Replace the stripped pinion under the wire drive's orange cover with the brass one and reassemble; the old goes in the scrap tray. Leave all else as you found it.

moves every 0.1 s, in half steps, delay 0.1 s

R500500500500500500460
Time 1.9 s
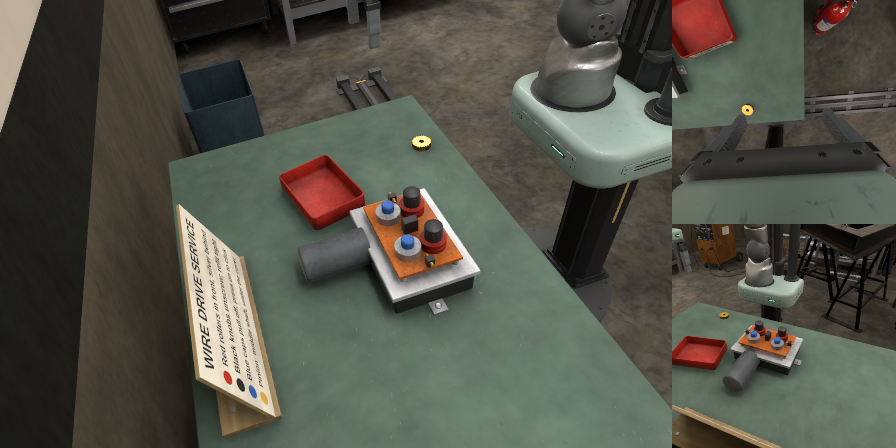C545 R502611484500600500471500596110e587520483

R501500491500512500460
R503500478500530500460
R506504451500548500464
R510510425500564500500
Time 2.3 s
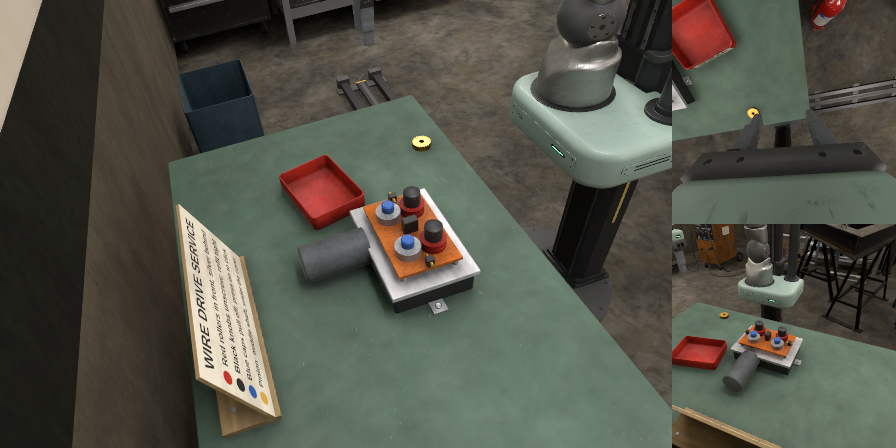C545 R503611481500600500486500599048e587520482

R513514405500566500500
R516516397500562500500
R517516396500558500500
R515518395500554500500
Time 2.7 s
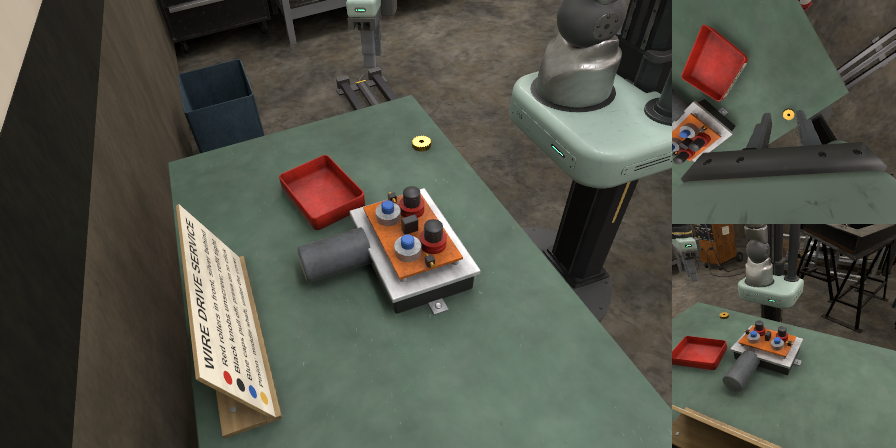C545 R506614460500600500533500594035e587520479

R515518395500550500500
R515520395499548502500
R515520395497550501500
R515522395498550499500
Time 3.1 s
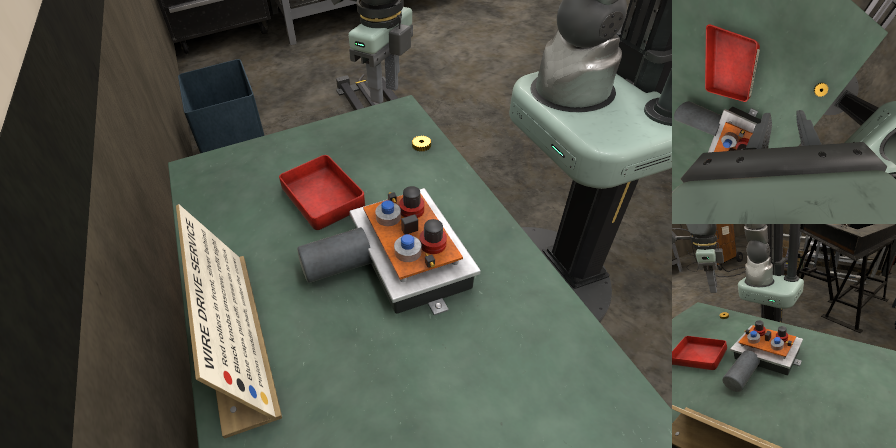C545 R509618437500600501566500575035e584522473

R515522395500550500500
R515524395500552500500
R515524399499556502500
R514526404499560502500
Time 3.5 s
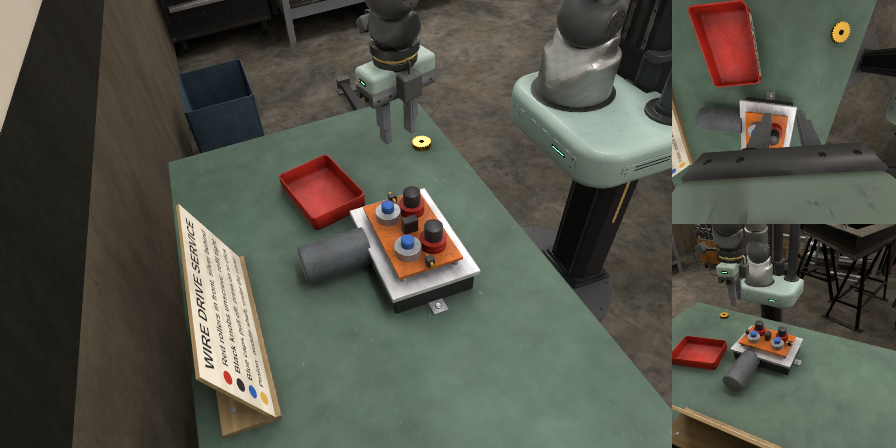C545 R512624413500600501590499544035e578525464

R512526417497560501500
R509526433498558499500
R506522456500548500500
R502518475500530500500
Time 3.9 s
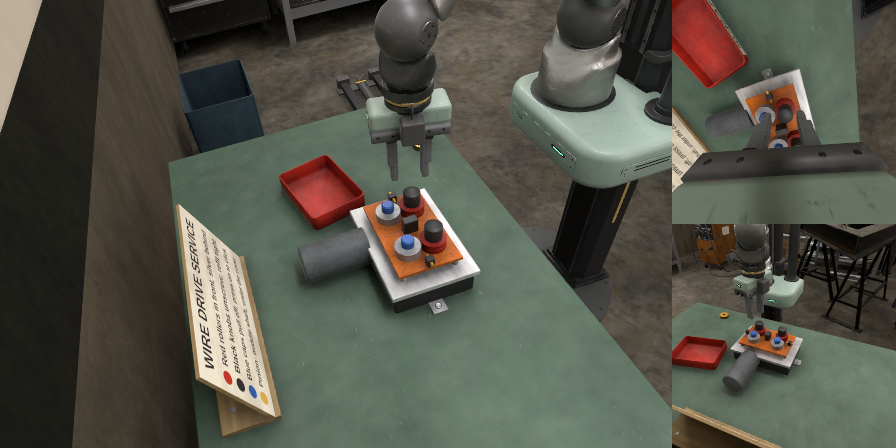C545 R515629397500600500600500502035e574530453

R501512491499516502500
hold
hold
hold
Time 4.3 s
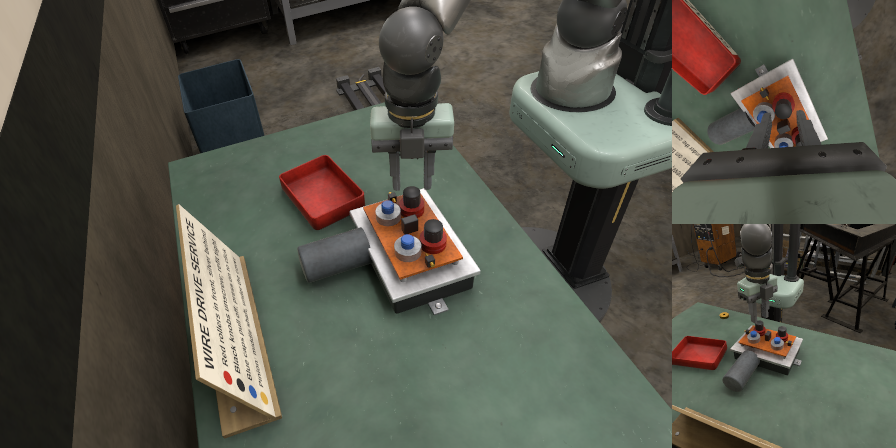C545 R515631395500600500600500491035e574531450

R500502500
R499510502
R499518504
R499528504
R501532503
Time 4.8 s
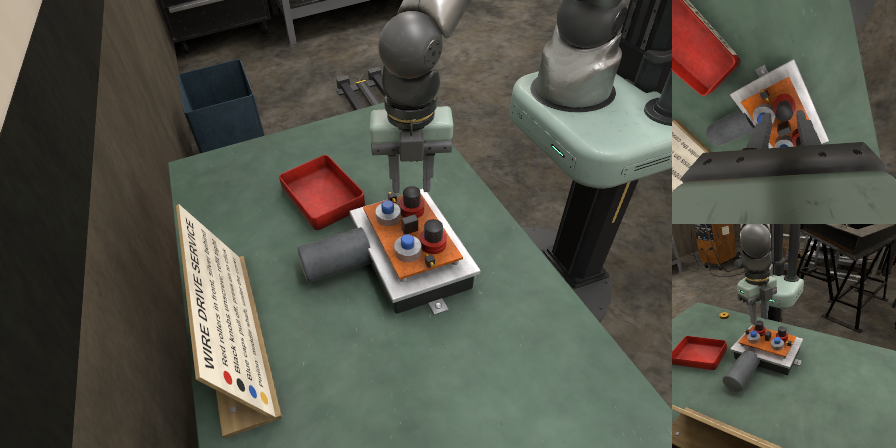C545 R515633395500600500600500491035e573531450

R500524500
R500514500
R500508500
R500506500
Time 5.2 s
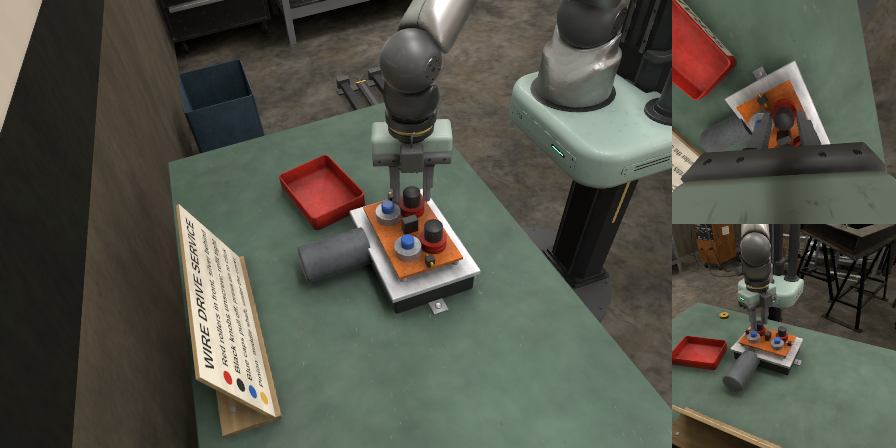C545 R515638395500600500600500491035e571533448

hold
hold
R500500500501500498465
hold
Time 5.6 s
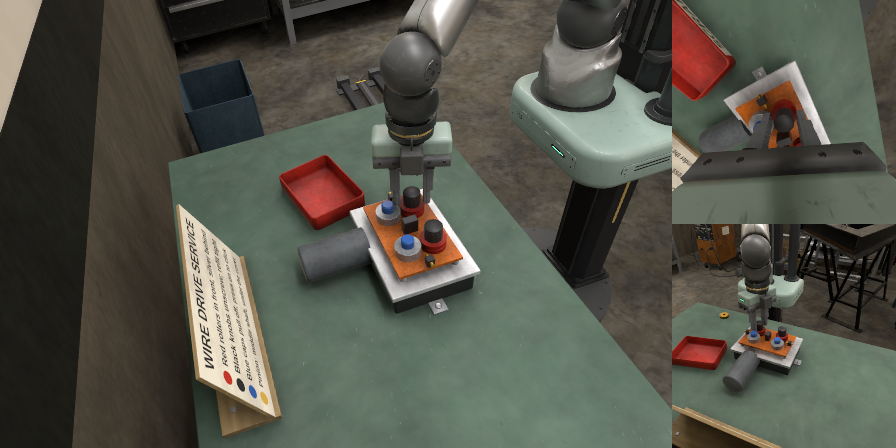C545 R515639395500600500600500491035e571533448

hold
hold
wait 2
R500500500500450500500
R500500500500402500500
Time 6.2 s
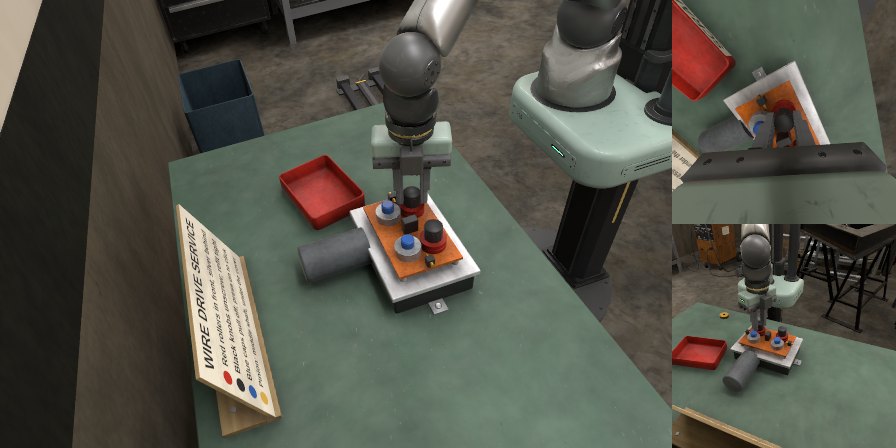C545 R515639395500600500600500496026e571533448

R500500500498384499500
R500500500498382499500
R500498500500382500500e476502525
R500498500500382500500
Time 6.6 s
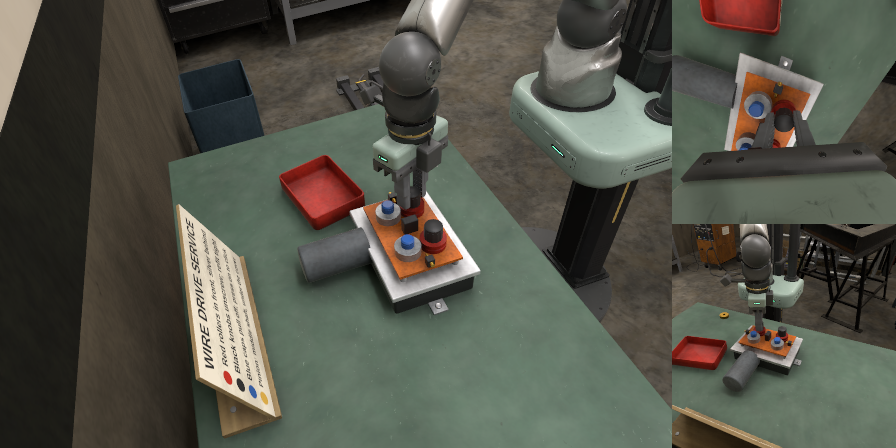C545 R515639395500600500567500574026e568533451

R500498500500382500500
R500498500500384500500
R500498500500384500500
R500498500500382500500
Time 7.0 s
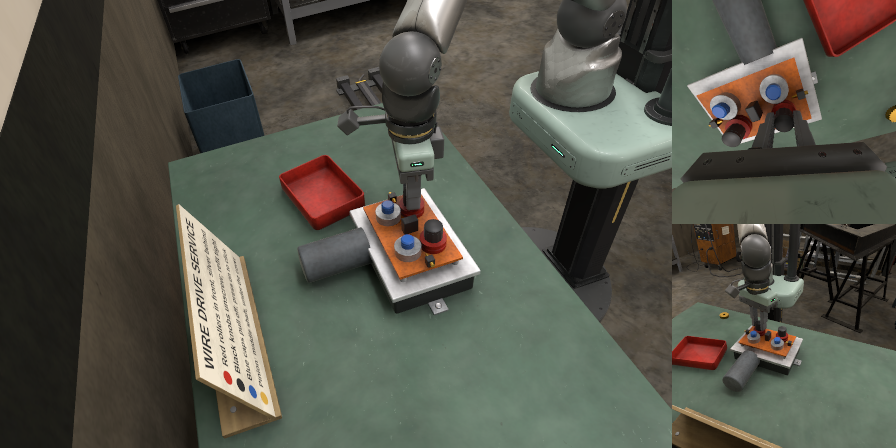C545 R515639395500600500485500599026e563534456

R500498500500382500500
R500498500500384500500
R500496500500384500500e472512527
R500496500500382500500
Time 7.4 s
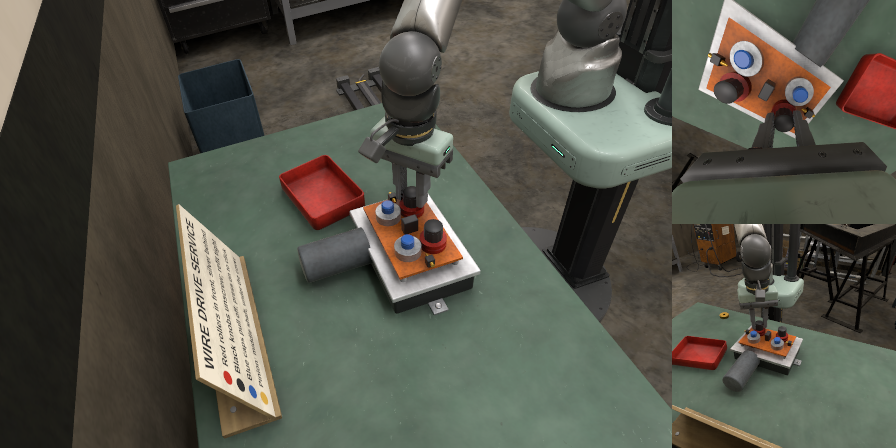C545 R515639395500600500414500550026e558535461

R500496500500382500500
R500496500500384500500
R500496500500384500500
R500496500500382500500
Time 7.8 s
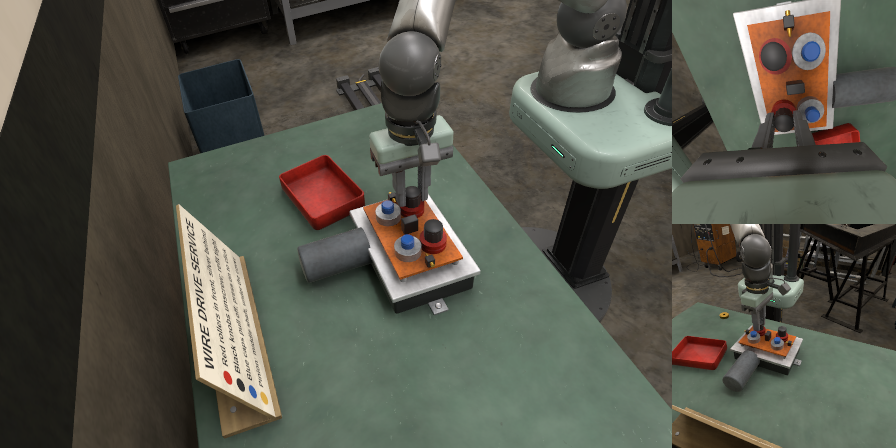C545 R515639395500600500407500464026e552538466

R500496500500382500500e466522530
R500496500500382500500
R500496500500384500500
R500494500500392500500
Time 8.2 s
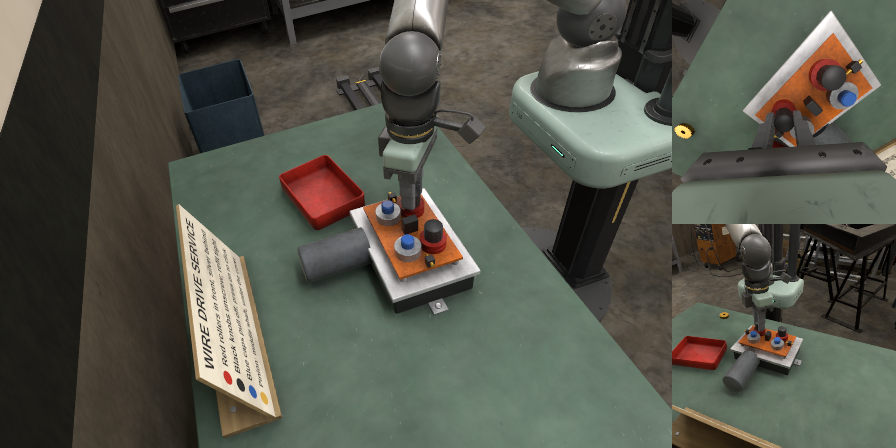C545 R515639395500600500469500405026e545543472

R500494500500432500500
R500494500500476500500
hold
hold
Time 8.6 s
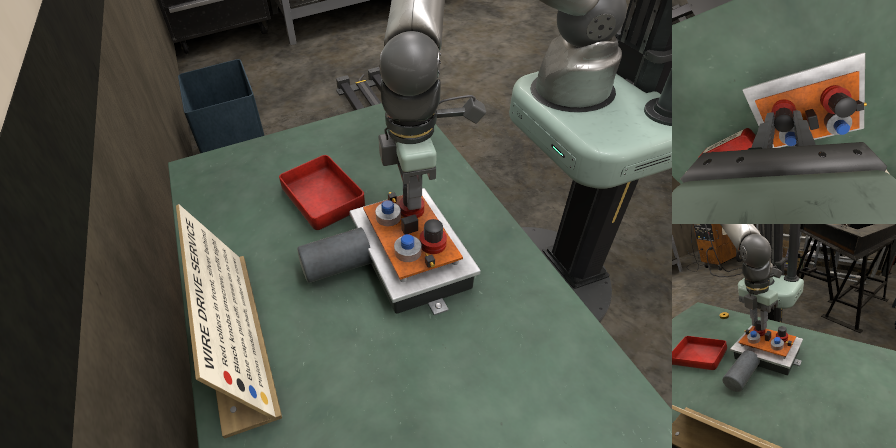C545 R515639395500600500510500401026e541547475

R500500500
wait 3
R500500500500500500510
R500500500500500500508
hold
hold
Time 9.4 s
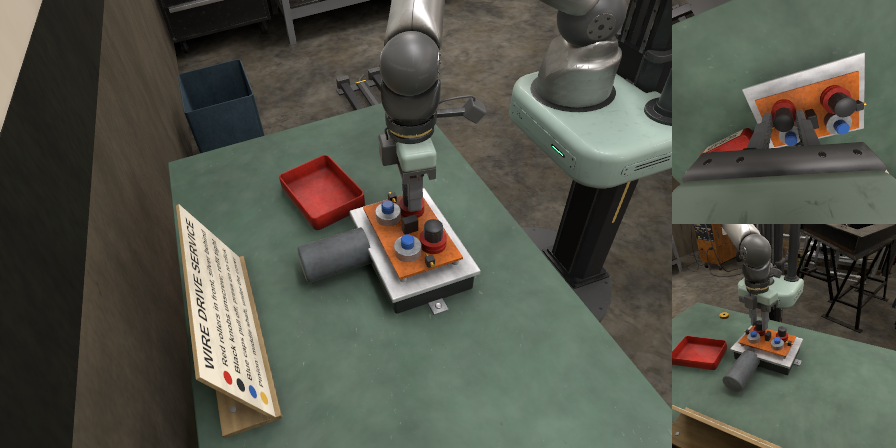C545 R515639395500600500510500401034e541547475

R500500500500504500500
R500498500500540500500
R500496500500586500500
R500496500500610500500
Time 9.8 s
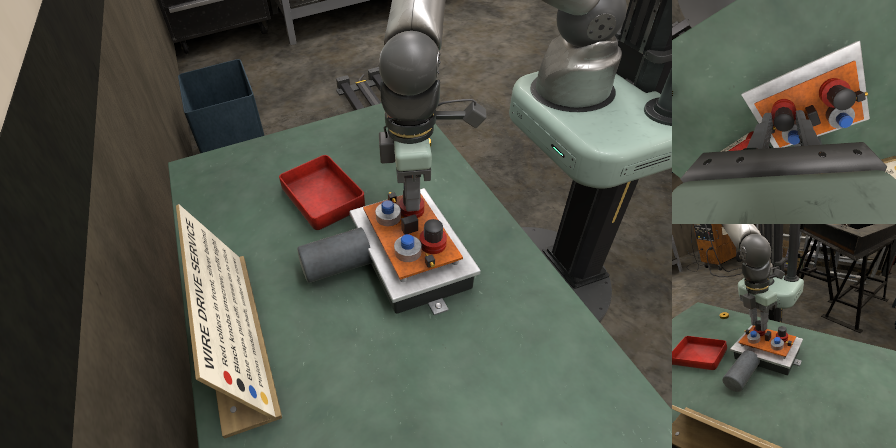C545 R515639395500600500488500401034e542545474

R500500500500616500500
R500500500500618500500
R500500500500618500500e527482477
R500500500500616500500
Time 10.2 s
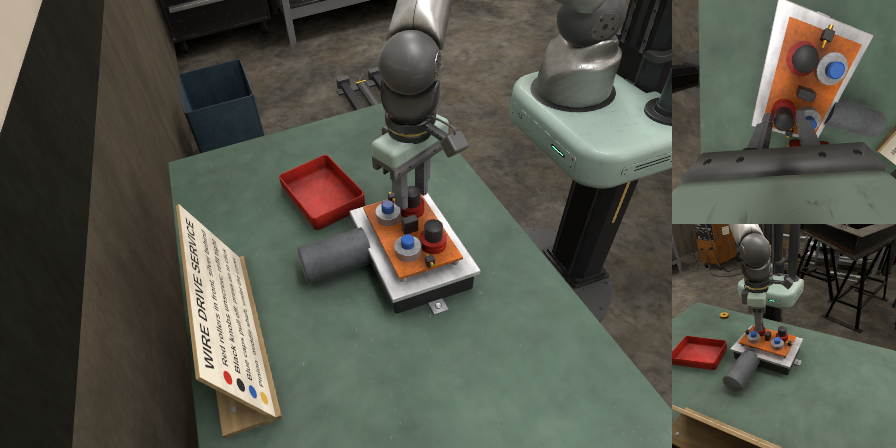C545 R515639395500600500416500446034e550540468

R500500500500616500500
R501500498500618500500
R500500500500618500500
R499500502501616498500
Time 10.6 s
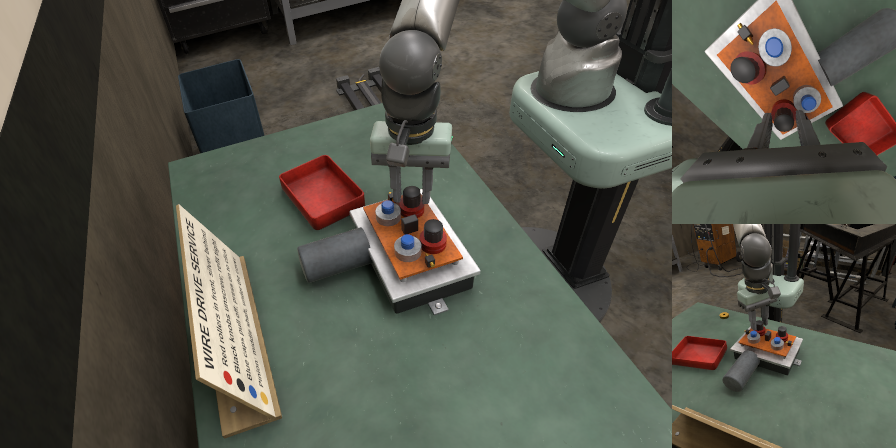C545 R515639395500600500405500532034e556536463

R500500500500616500500
R500500500500618500500
R502500501500618500500e518496483
R500500500500616500500
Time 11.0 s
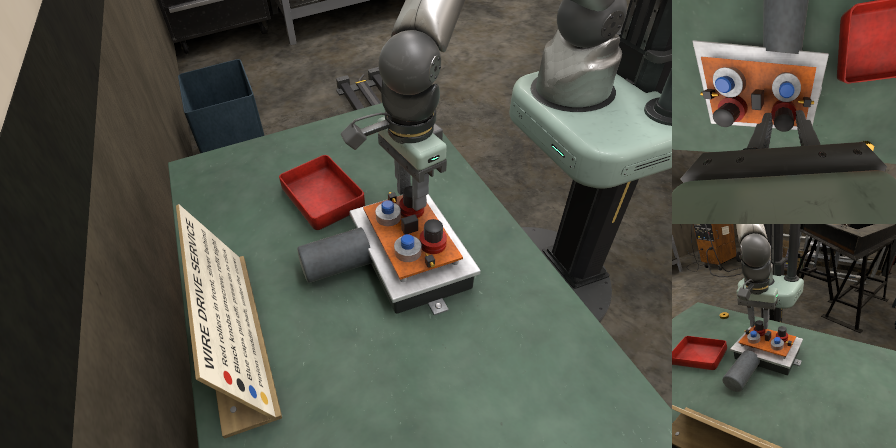C545 R515639395500600500465500594034e561534458

R500502500500616500500
R501500498500618500500
R500500500500618500500
R500500500500616500500
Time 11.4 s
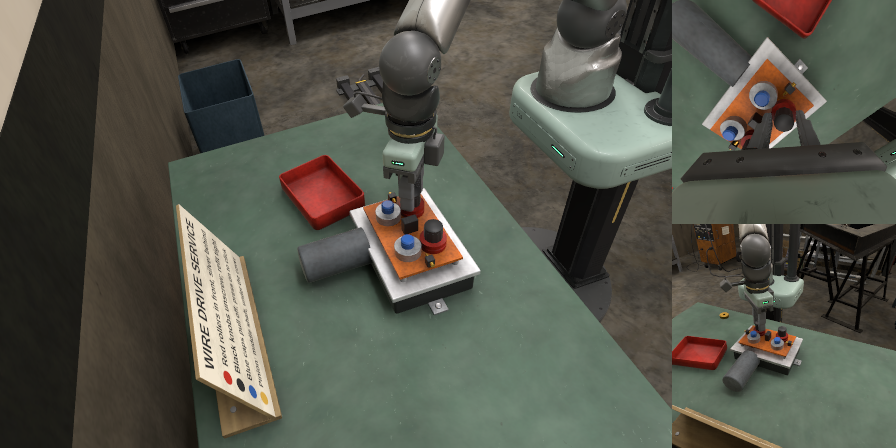C545 R515639395500600500551500586034e566533454

R500502500500616500500
R500500500500616500500
R500500500500614500466
R500500500500578500500
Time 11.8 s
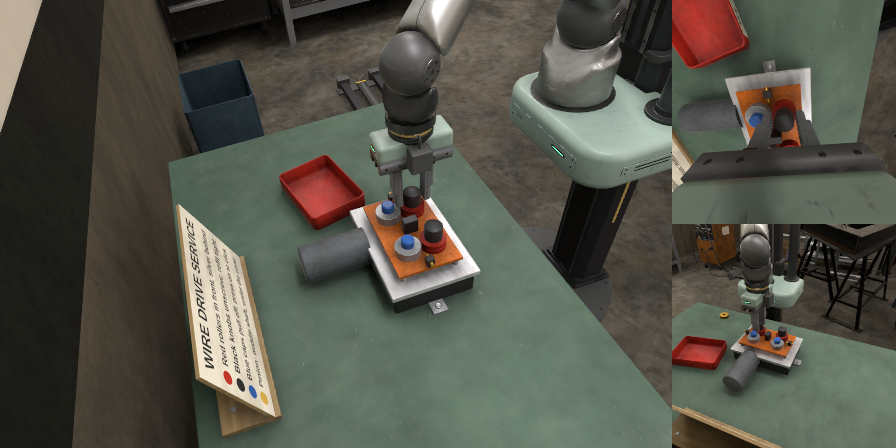C545 R515639395500600500599500515034e570533449

R500500500500530500500
hold
R500500500500496500500
R500500500500460500500
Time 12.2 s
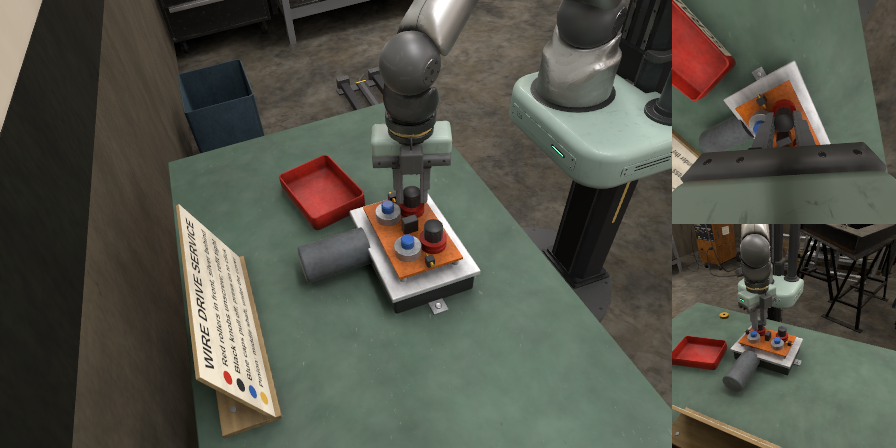C545 R515639395500600500600500491026e572533448

R500500500500412500500e481500518
R500500500500388500500
R500500500500384500500
R500500500500384500500
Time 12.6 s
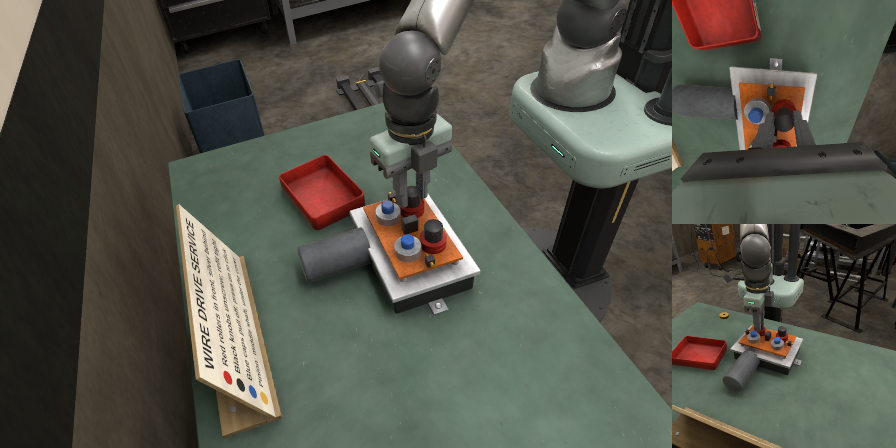C545 R515639395500600500584500554026e569533451

R500500500500382500500
R500500500500382500500
R500498500500384500500
R500498500500384500500
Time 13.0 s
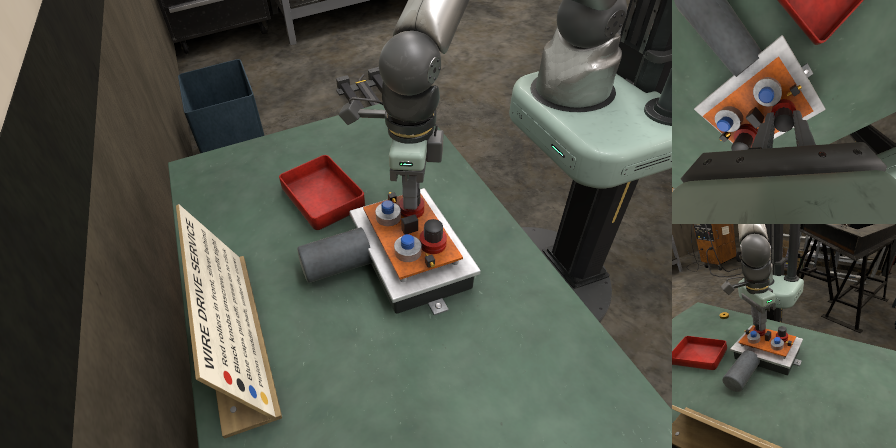C545 R515639395500600500511500599026e565533455

R500498500500382500500e473506525
R500498500500382500500
R500498500500382500500
R500498500500384500500
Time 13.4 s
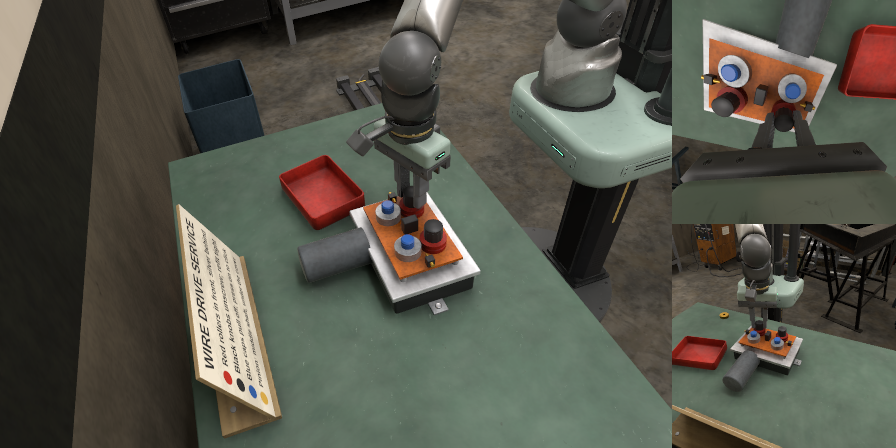C545 R515639395500600500430500571026e559535460

R500498500500384500500
R500498500500382500500
R500496500500382500500
R500496500500384500500e468518529
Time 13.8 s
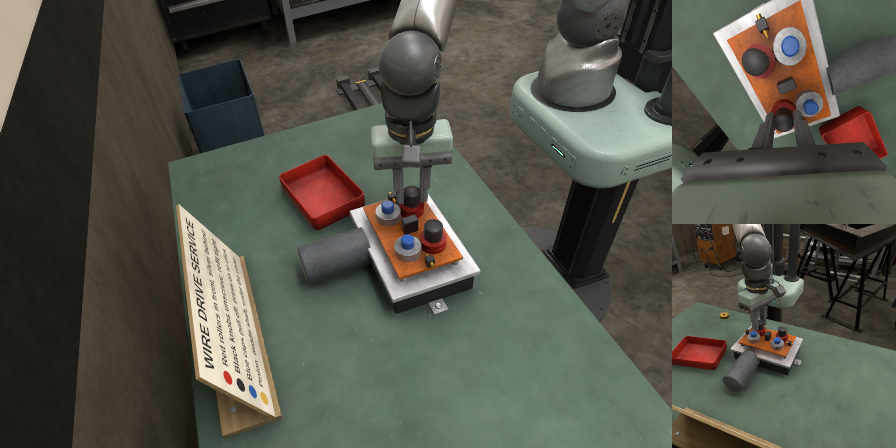C545 R515639395500600500401500490026e554537464

R500496500500382500500
R500496500500382500500
R500496500500382500500
R500496500498384499500
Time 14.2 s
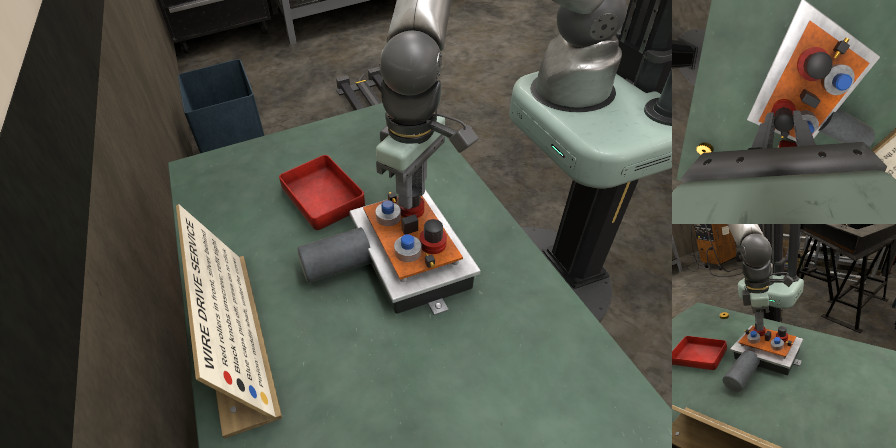C545 R515639395500600500445500416026e548541470

R500496500500386500500
R500496500500424500500
R500496500500470500500
R500496500500494500500
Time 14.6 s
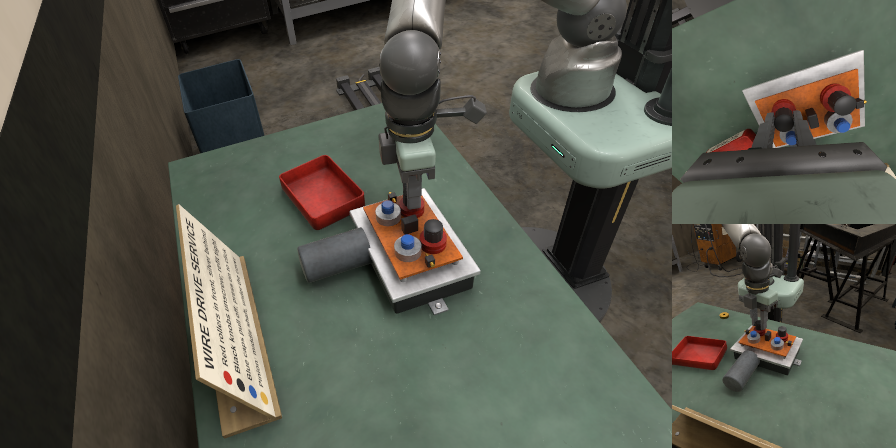C545 R515639395500600500509500400026e542546475

hold
R500500500500500500500
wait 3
R500500500500500500510
R500500500500500500508
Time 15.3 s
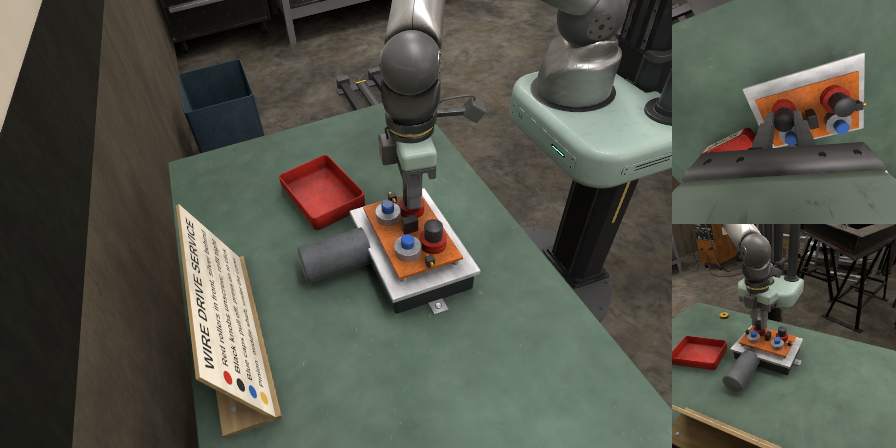C545 R515639395500600500510500401026e541546475

hold
hold
hold
R500498500500532500500
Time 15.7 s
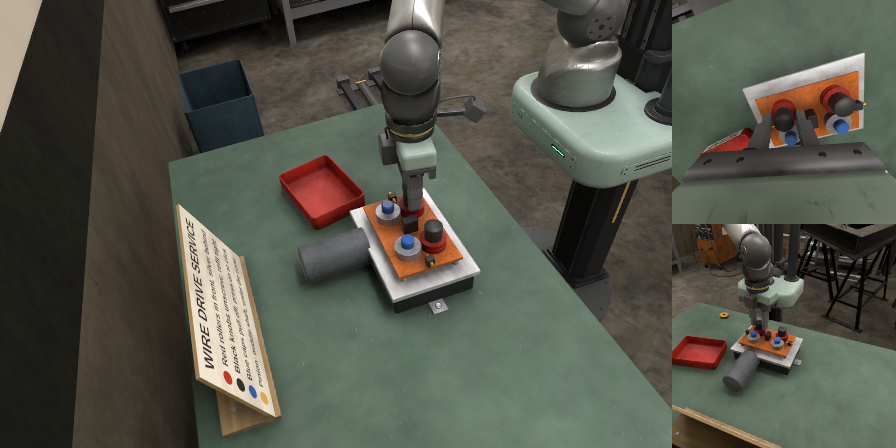C545 R515639395500600500510500401034e541546475

R500498500500580500500
R500496500500608500500
R500498500500616500500
R500500500500618500500
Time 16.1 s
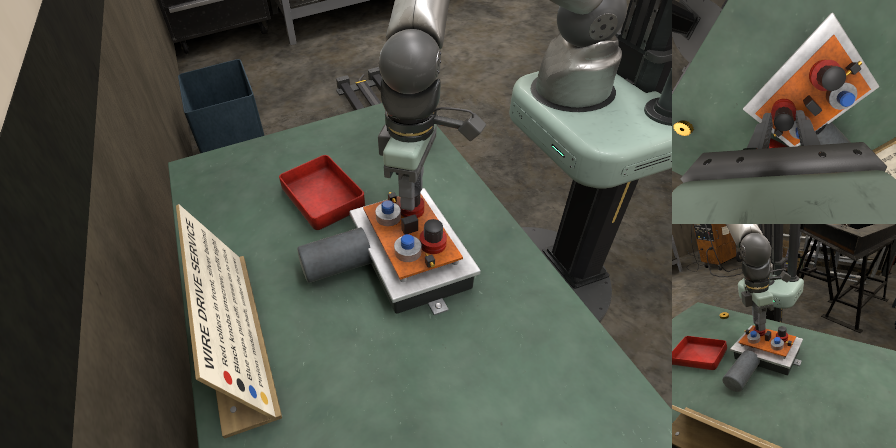C545 R515638395500600500451500413034e546542471

R500500500500616500500
R500500500500616500500e524486478
R500500500500616500500
R500500500500618500500
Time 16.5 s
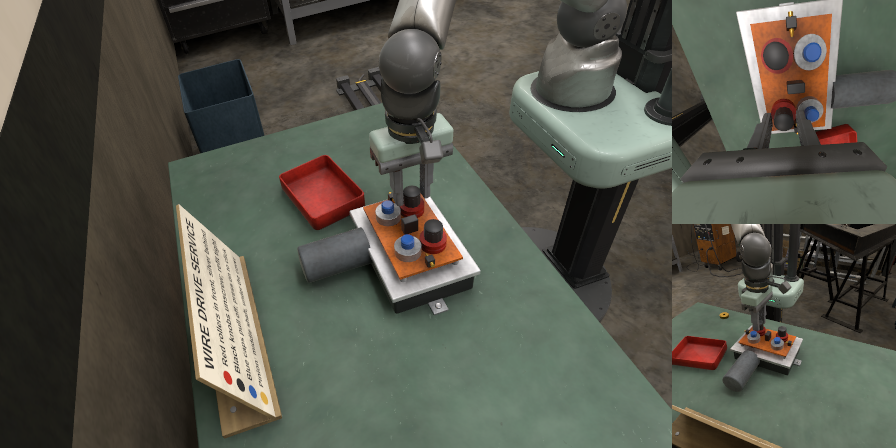C545 R515638395500600500401500483034e553538466

R500500500500618500500
R500500500500616500500
R500500500500616500500
R501500498500616500500
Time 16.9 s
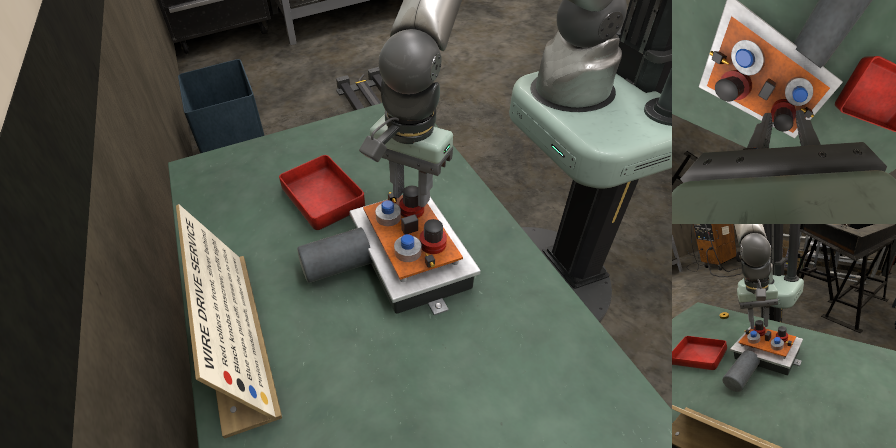C545 R515638395500600500425500566034e559535461

R500502500500618500500
R500500500500618500500
R500500500500616500500e516496484
R500500500500616500500
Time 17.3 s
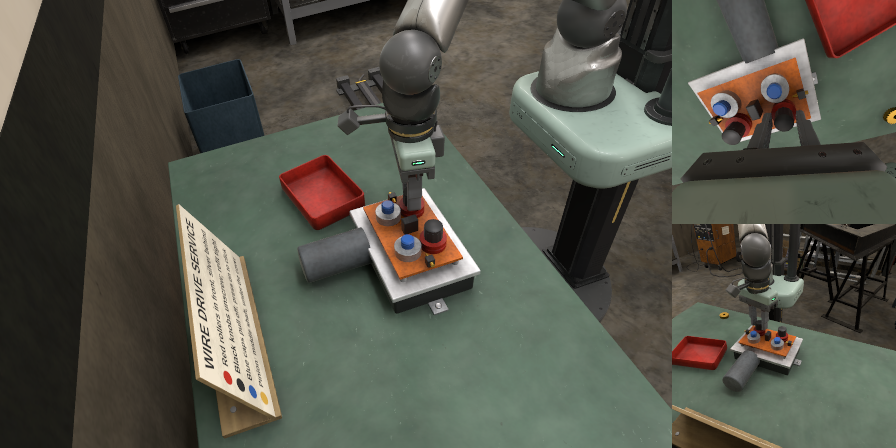C545 R515639395500600500504500600034e564533455

R499502502500616500500
R500500500500618500500
R500500500500618500500
R500500500500618500500
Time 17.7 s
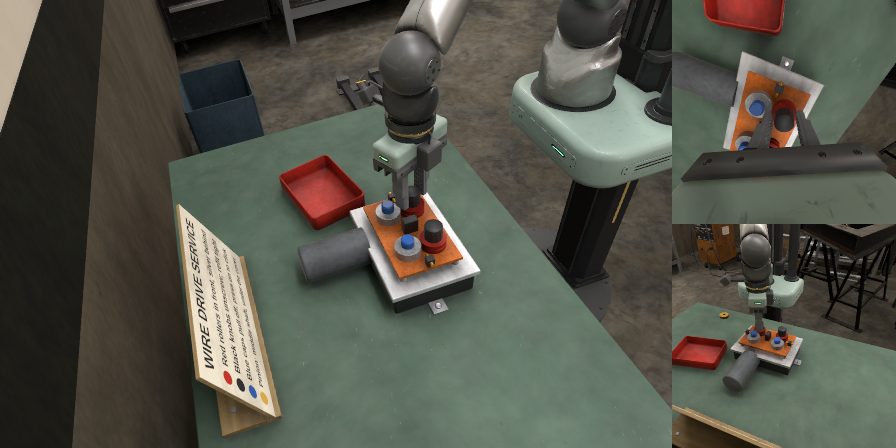C545 R515639395500600500580500559034e568533451

R500500500500616500466
R500500500500584500500
R500500500500538500500
hold
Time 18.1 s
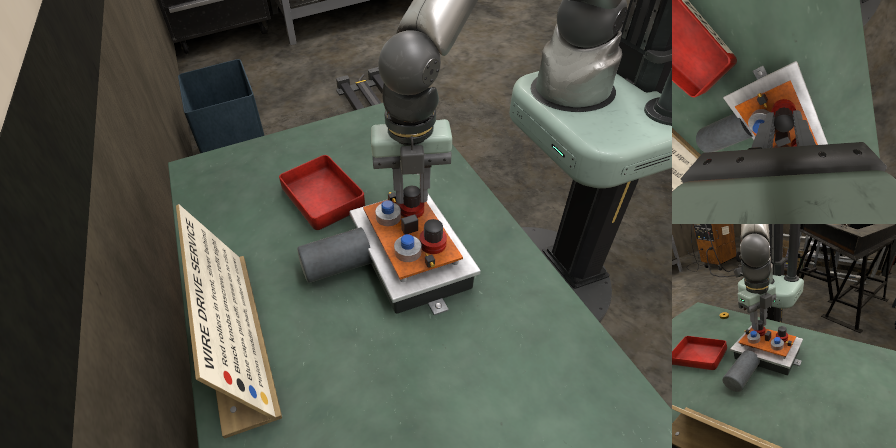C545 R515639395500600500600500492026e572533447

hold
R500500500500468500500
R500500500500420500500
R500500500500392500500
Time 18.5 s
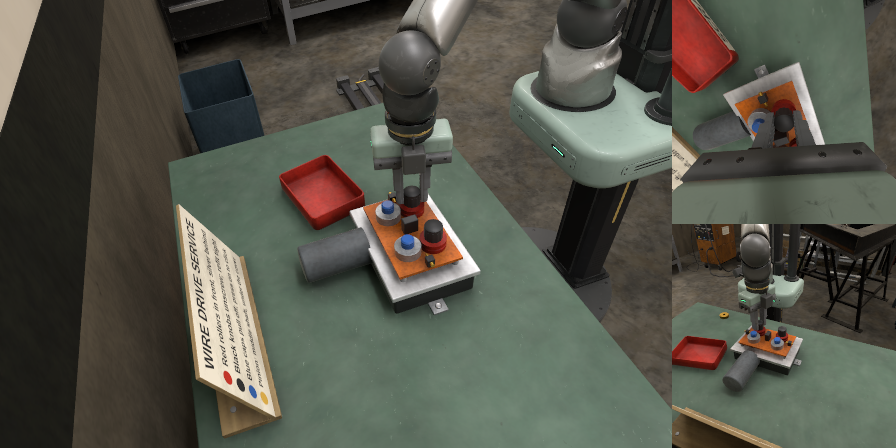C545 R515639395500600500600500509026e571533448

R500500500500384500500e477502523
R500500500500382500500
R500498500500382500500
R500498500500384500500
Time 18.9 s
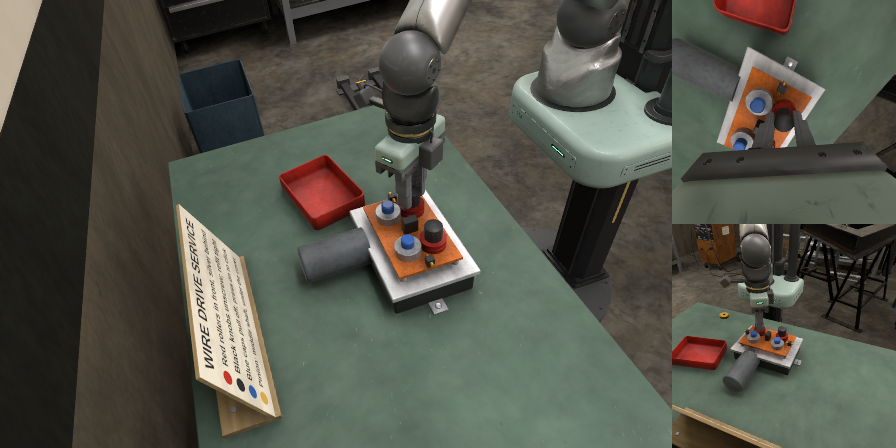C545 R515639395500600500556500583026e567533452

R500498500500384500500
R500498500500382500500
R500498500498382499500
R500498500500382500500e473508525
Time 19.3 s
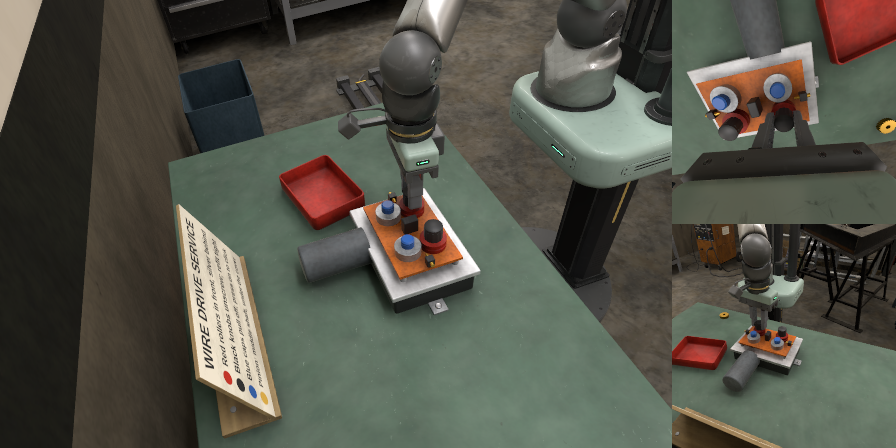C545 R515639395500600500471500596026e563534456

R500498500500382500500
R500498500498384499500
R500498500500384500500
R500496500500384500500
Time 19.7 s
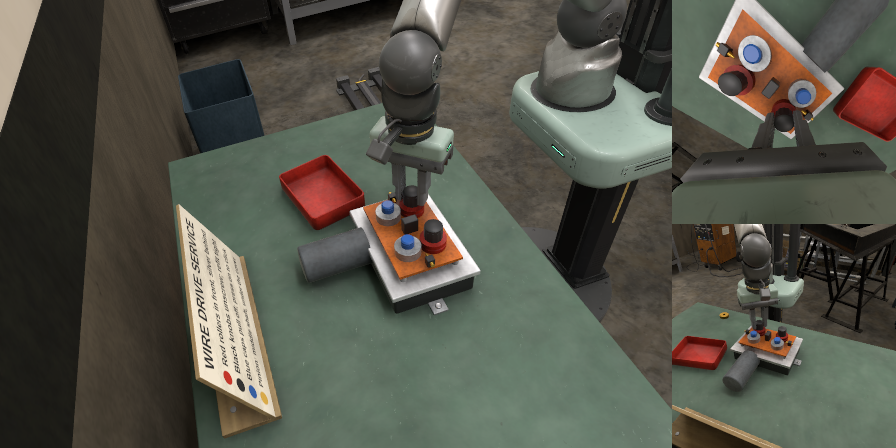C545 R515639395500600500408500538026e558535462

R500496500500382500500
R500496500500382500500
R500496500500384500500
R500496500500384500500e466520530
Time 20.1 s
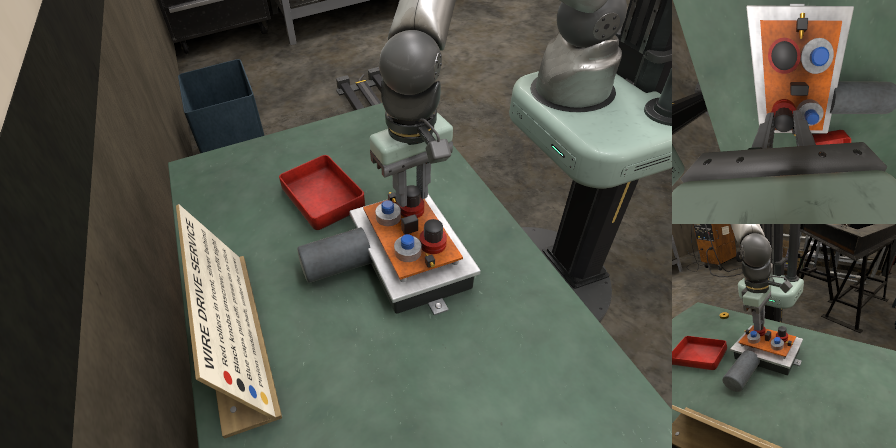C545 R515639395500600500412500452026e552538466

R500496500500382500500
R500496500500382500500
R500496500500384500500
R500494500500414500500
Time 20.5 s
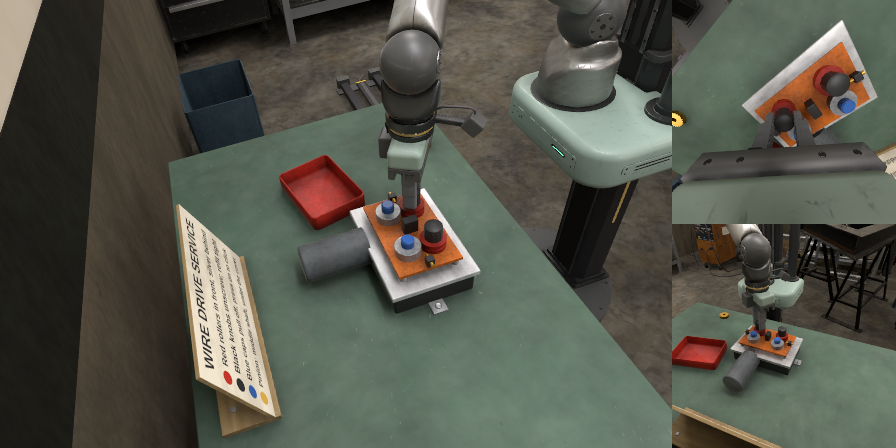C545 R515639395500600500482500402026e545543472

R500494500500462500500
R500496500500492500500
hold
R500500500
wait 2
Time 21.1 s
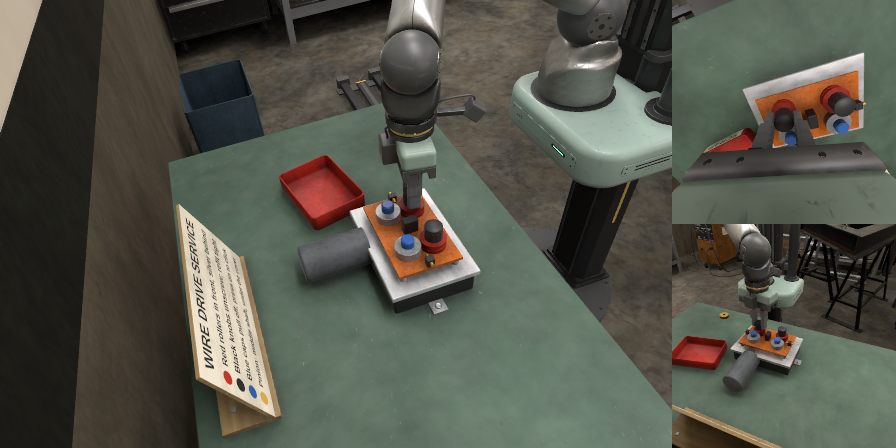C545 R515639395500600500510500400026e542545474

hold
hold
R500500500500500500510
R500500500500500500508
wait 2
R500500500500522500500
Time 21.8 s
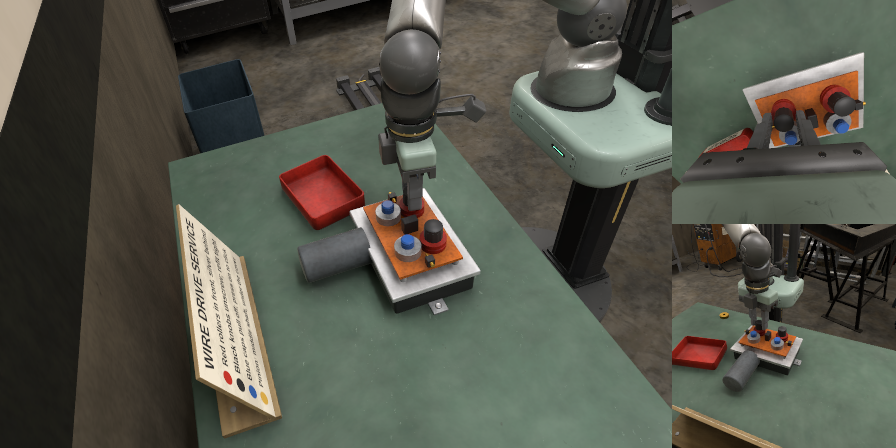C545 R515639395500600500510500400034e542545474

R500498500500568500500
R500496500500604500500
R500498500500616500500
R500500500500616500500
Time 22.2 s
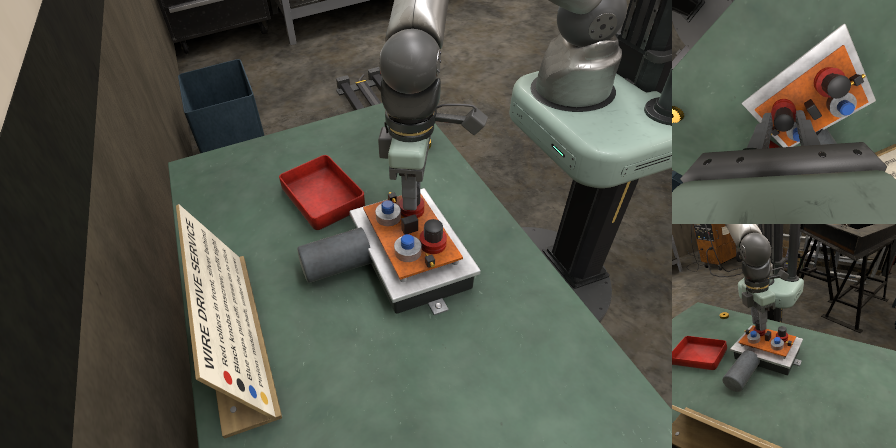C545 R515638395500600500465500406034e546542472

R500500500500616500500
R500500500500618500500
R500500500501616498500e523488480
R500500500501616498500
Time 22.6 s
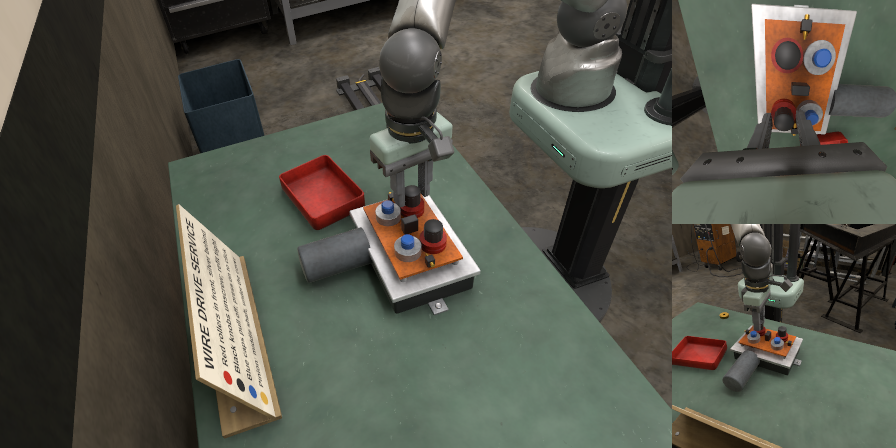C545 R515638395500600500405500468034e553537466

R500500500500618500500
R501500498500618500500
R500500500500618500500
R500500500500616500500
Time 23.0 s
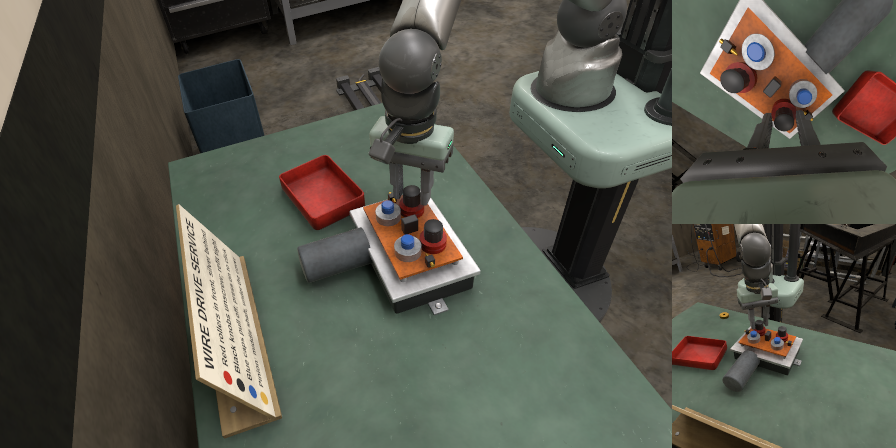C545 R515638395500600500416500554034e559535461

R500500500500616500500
R500500500500616500500
R500500500500616500500e516496484
R500502500500616500500
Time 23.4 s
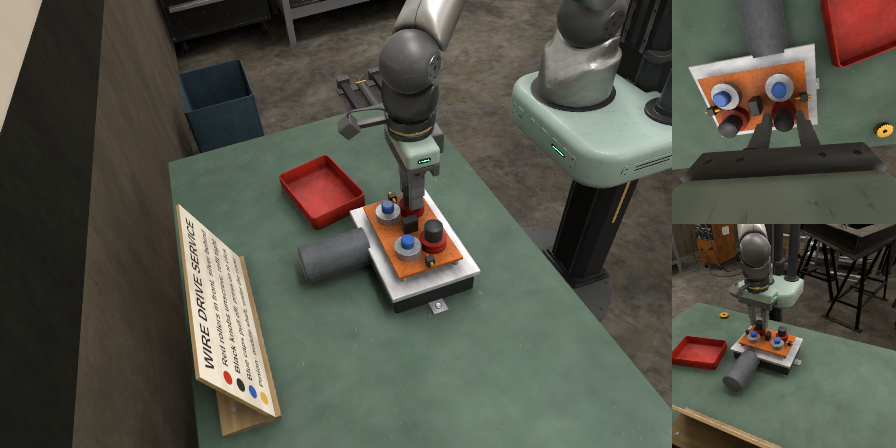C545 R515638395500600500489500599034e564533456

R499502502500618500500
R500500500501618498500
R500500500500616500500
R500500500500616500500
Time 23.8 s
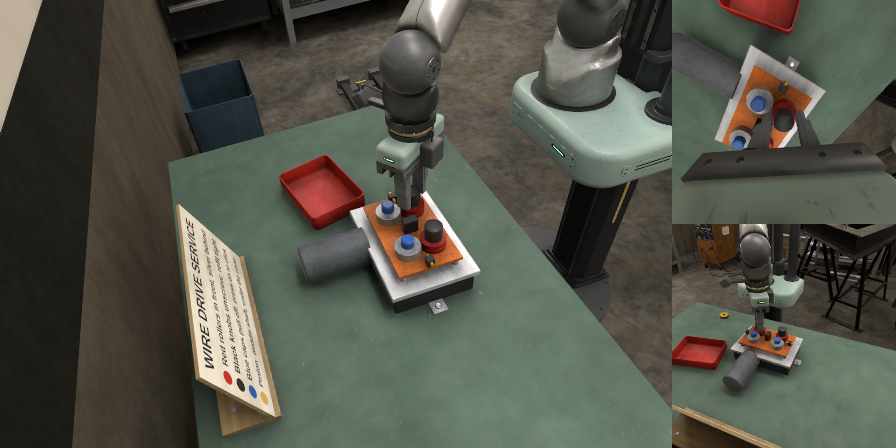C545 R515639395500600500570500571034e568533452

R501500498500618500500
R500500500500596500466
R500500500500548500500
hold
